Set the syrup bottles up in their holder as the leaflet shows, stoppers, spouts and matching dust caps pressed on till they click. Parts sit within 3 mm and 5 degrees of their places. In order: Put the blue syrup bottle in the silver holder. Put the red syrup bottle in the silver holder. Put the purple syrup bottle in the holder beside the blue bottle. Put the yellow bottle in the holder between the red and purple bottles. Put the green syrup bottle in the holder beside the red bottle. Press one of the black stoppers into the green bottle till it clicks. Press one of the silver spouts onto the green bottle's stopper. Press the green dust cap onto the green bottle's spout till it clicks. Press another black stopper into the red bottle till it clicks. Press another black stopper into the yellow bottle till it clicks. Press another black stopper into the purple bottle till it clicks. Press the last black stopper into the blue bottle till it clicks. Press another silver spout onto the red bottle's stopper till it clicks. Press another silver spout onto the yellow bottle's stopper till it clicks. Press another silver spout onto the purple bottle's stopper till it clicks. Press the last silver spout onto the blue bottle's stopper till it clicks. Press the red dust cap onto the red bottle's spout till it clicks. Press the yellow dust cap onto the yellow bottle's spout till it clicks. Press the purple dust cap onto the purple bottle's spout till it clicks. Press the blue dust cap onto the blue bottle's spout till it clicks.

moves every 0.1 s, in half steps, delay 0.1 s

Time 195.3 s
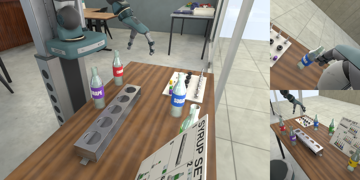C532 R502563429500600501585500447096t515488623i523605624m506606625e418453476

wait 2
Ri501500500
Ri502500500m501500500
Rm502500500
Rm502500500
hold
Ri501500500
hold
Rt500501500i501499500m500499500
R512500493t500511501i500485501m500488500
R532500482498498501500t500512501i500485501
R555500466t500515501i500487500m500488500
R573500454t500513500i500489500m500488500
R581498445t500513500i500488500m500488500
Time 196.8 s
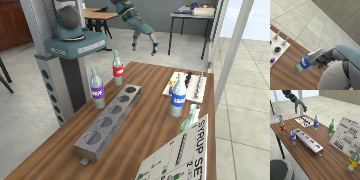C532 R508563426500600500585500448078t515500624i524591625m506595625e423454473

R583498441t500513500i500488500m500488500
R581496438499502498500t500510500i500495500m500488500
R580496436t500503500i500496500m500495500
R580498436499502498500t500502500m500495500
R577500436499502498500m500498500
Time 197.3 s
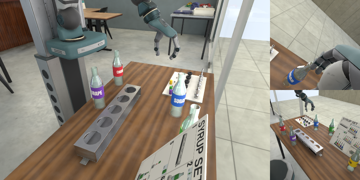C532 R529562411499600500585501447046t515516624i524578625m506577625e441460462

R564506446t500511498i499494499m500494498
R547514460499502498500t500504500i500497500m500498500
R528512477t501511499i500494500m500495499
Rt500496501i500503501m500502501
R502500499i500503500
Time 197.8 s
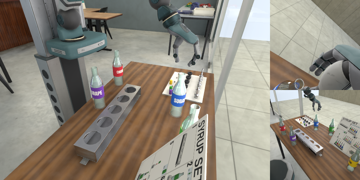C532 R544564399499600500584501446035t515523624i524572625m506573625e453469453

hold
Rt500501500i500498500m500499500
R500516500t500504500i500497500
R500538500t501511498i500494499m500495499
R500558500t500504500i500498500m500498500
